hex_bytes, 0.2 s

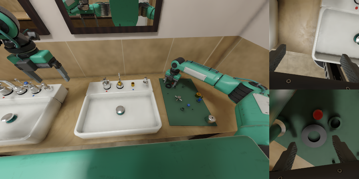R 308 581 547, 1 100 0, 76 0 -65, 72. L -361 277 288, 0 100 0, 100 0 8, 110. Base. Camera 628, 0 77 64, 100 0 0

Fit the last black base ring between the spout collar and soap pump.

80E80D8CA80080080058C800800800800800800000800800800
